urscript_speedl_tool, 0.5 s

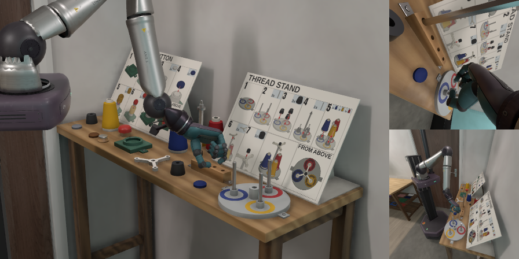R 60 600 1448, 38 79 -48, 78 1 62, 14, tips 17 27 106, 17 68 107, 6 43 74, -10 40 66, -21 39 59. Base. Camera 674, 0 32 95, 100 0 0

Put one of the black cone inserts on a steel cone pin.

speedl(in_tool([0.053, -0.010, -0.042, 0.00, 0.70, 0.23]), a=5)
rq_move(218)
set_thumb([0.000, 0.000, 0.000])
set_index([0.000, 0.000, 0.000])
set_middle([0.000, 0.000, 0.000])
set_ring([0.000, 0.000, 0.000])
set_little([0.000, 0.000, 0.000])
set_base([0.000, 0.000, 0.000])
